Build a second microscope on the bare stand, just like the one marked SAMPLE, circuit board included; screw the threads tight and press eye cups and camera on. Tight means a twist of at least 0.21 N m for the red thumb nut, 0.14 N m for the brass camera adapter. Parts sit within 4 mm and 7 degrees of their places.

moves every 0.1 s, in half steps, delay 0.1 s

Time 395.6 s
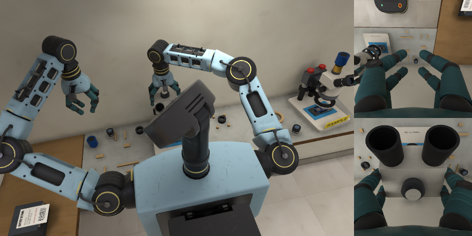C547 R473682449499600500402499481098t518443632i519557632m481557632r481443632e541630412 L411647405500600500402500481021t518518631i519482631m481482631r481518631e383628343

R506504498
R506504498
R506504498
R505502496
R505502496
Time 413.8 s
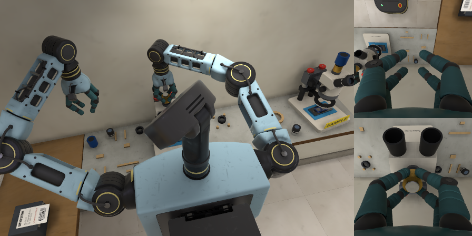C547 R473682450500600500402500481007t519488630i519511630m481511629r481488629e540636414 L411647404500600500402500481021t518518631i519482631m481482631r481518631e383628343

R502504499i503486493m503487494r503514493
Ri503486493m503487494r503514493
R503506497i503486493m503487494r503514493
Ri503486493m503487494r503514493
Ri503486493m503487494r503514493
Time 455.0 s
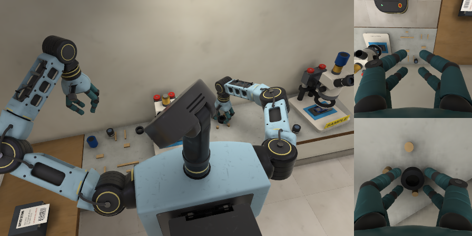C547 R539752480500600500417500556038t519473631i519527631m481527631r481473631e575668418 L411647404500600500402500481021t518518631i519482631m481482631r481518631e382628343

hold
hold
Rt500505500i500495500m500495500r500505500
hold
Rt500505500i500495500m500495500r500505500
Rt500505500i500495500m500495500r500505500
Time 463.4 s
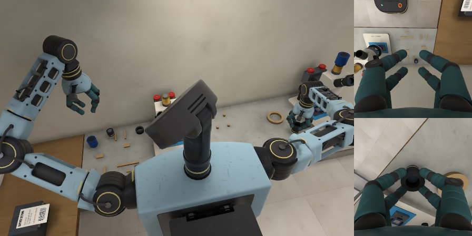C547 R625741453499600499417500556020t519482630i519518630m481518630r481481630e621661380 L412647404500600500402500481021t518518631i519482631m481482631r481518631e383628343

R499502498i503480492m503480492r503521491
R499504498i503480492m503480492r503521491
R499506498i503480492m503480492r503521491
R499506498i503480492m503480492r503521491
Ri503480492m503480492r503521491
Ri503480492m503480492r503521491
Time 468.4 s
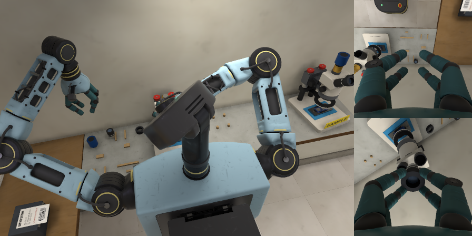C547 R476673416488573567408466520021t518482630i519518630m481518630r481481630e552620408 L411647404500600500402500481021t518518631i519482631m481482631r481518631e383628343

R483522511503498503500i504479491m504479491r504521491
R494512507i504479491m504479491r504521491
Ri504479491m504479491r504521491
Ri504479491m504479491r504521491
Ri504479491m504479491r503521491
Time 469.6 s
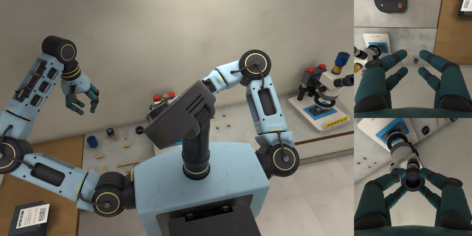C547 R471678418486571569408464518021t518481630i519518630m481519630r481481630e547622409 L411647404500600500402500481021t518518631i519482631m481482631r481518631e383628343

Ri503479491m503479491r503521491
Ri503479491m503479491r503521491
Ri503479491m503479491r503521491
Ri503479491m503479491r503521491
R500498500i503479491m503479491r503521491
R498500501502500499500i503479491m503479491r503521491
R497502503504502499500i503479491m503479491r503521491
R495506504506502498500i503479491m503479491r503521491
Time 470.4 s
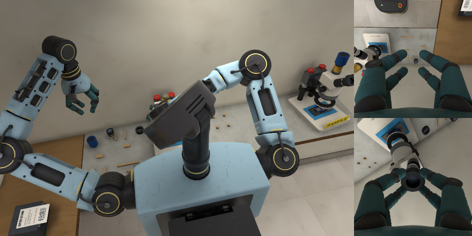C547 R471678418486571569408465518021t518481630i519518630m481519630r481481630e547622409 L411647404500600500402500481021t518518631i519482631m481482631r481518631e383628343

R498506505i503479491m503479491r503521491
R500506504t499512496i503479491m503479491r503521491
R502506506i503479491m503479491r503521491
R502506506i503479491m503479491r503521491
R502508506i503479491m503479491r503521491
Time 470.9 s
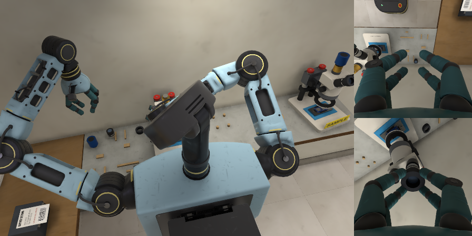C547 R470679419488570571408465518021t518481630i519518630m481519630r481481630e545622409 L411647404500600500402500481021t518518631i519482631m481482631r481518631e383628343

R500508506i503479491m503479491r503521491
R501508508i503479491m503479491r503521491
R501508508i503479491m503479491r503521491
R501508508i503479491m503479491r503521491
R501510508i503479491m503479491r503521491
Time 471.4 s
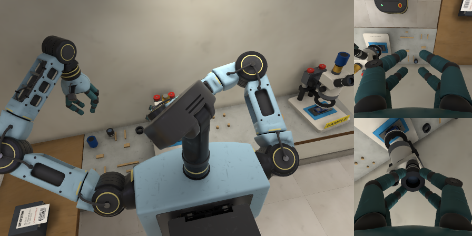C547 R469681421488570571408465518021t518481630i519518630m481518630r481481630e545623409 L411647404500600500402500481021t518518631i519482631m481482631r481518631e383628343

R501508508i503479491m503479491r503521491
R501508508i503479491m503479491r503521491
R502506506i503479491m503479491r503521491
R501504504i503479491m503479491r503521491
R503502501i503479491m503479491r503521491
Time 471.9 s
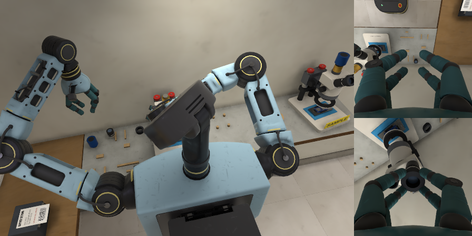C547 R469683424488570571408465518021t518481630i519518630m481518630r481481630e545624410 L411647404500600500402500481021t518518631i519482631m481482631r481518631e383628343

Ri503479491m503479491r503521491
Ri503479491m503479491r503521491
Rt499511496i503479491m503479491r503521491
Ri503479490m503479491r503521490
Ri503479490m503479491r503522490
Rt500507498i502487495m502487495r502513495
Rt500501500i500498500m500498500r500502500
Rt500498500i500502500m500502500r500498500
Rt499496500i500504500m500504500r500497500
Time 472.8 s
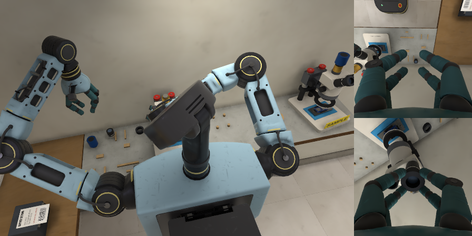C547 R469684424488570571408465518021t519481630i519519630m481519630r481481630e545625410 L411647404500600500402500481021t518518631i519482631m481482631r481518631e383628343

R502500499t499493500i500508500m500508500r500493500
Rt500492500i500509500m500509500r500492500
Rt500494501i500506501
Rm500503501
Rm500501500
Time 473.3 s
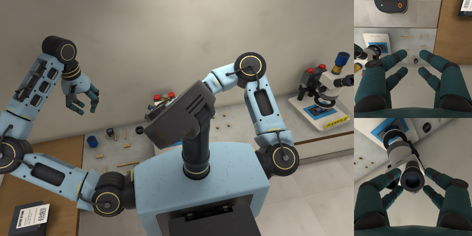C547 R469684424488570571408465518038t518473630i519527630m481527631r481473631e545625410 L411647404500600500402500481021t518518631i519482631m481482631r481518631e383628343

hold
Rr500500501
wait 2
R504494492
R507486485
R513472472498500501500
R523462464496498501500
R547460466491496499500e547480495
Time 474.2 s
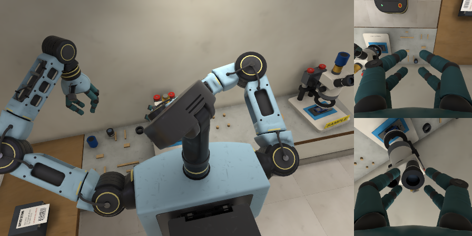C547 R470682422487570571408465518042t518471631i519529631m481529631r481471631e546624410 L411647404500600500402500481021t518518631i519482631m481482631r481518631e383628343

R573462473489492498500e583484499
R603472485482488496500e624500505
R623480497475484496500e655520504
R635492508470480494500e673540496
R638498515467478491500
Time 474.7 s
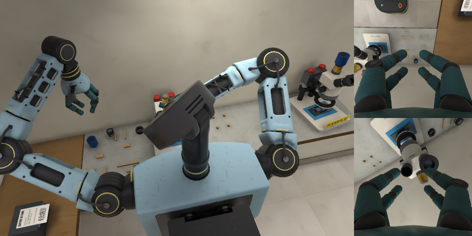C547 R484675417484576563407467515042t518471631i519529631m481529631r481471631e564622410 L411647404501600500402501481021t518518631i519482631m481482631r481518631e383628343

R637504520464476488500
R636508522463476486500
R635510525462474484500
R633514525463474482500
R634516527463474480500
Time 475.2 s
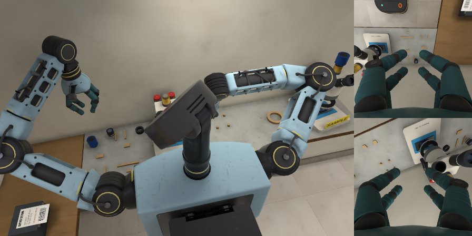C547 R508676421481588542403475507042t518471631i519529631m481529631r481471631e597635404 L411647404501600500402501481021t518518631i519482631m481482631r481518631e382628343

R632520528465474479500
R633522530466476478500e557538447
R631526531470476477500
R628530529473478478500
R621536528477482479500
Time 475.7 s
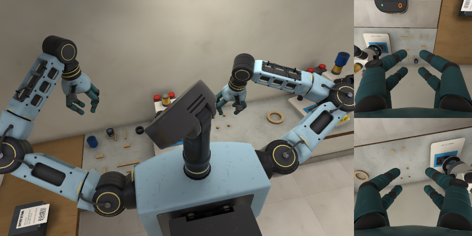C547 R535680426487598516401488493042t518471631i519529631m481529631r481471631e613646392 L412647404500600500402500481021t518518631i519482631m481482631r481518631e383628343

R605542523483486483500
R585544517488490485500
R557540511492492490500
R534532506495496493500
R515520501
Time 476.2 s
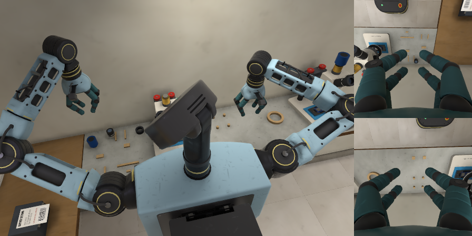C547 R558688431498600501402498482042t518471631i519529631m481529631r481471631e618651386 L412647404500600500402500481021t518518631i519482631m481482631r481518631e383628343

hold
hold
hold
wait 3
R497498499
hold
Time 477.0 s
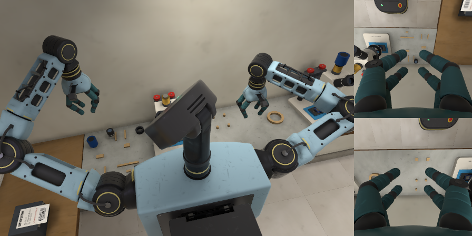C547 R560691432500600500402500482042t518471631i519529631m481529631r481471631e618652385 L412647404500600500402500481021t518518631i519482631m481482631r481518631e383628343

hold
hold
hold
R501500497 B503503500
B510511501
B517520501
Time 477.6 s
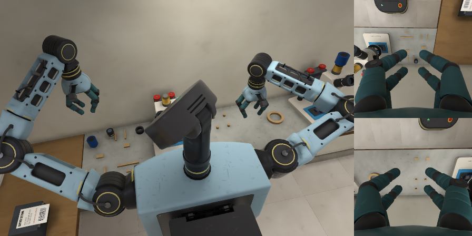C547 R559691432499600500402499482042t518471631i519529631m481529631r481471631e618652386 L411647404500600500402500481021t518518631i519482631m481482631r481518631e382628344

B518522501
B512515501
hold
hold
hold
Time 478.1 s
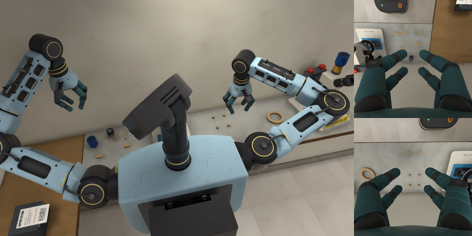C547 R548691438500600500402500481042t518471631i519529631m481529631r481471631e609652391 L400648410501600499402501480021t518518631i519482631m481482631r481518631e373628348

hold
hold
hold
hold
hold
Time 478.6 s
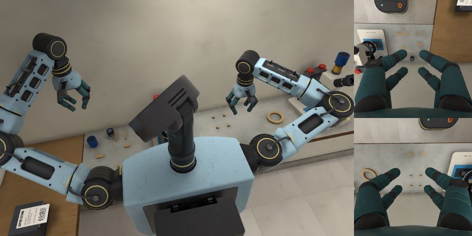C547 R550691437500600500402500481042t518471631i519529631m481529631r481471631e609652391 L402647410500600499402500480021t518518631i519482631m481482631r481518631e374628348

hold
hold
hold
hold
L501506504
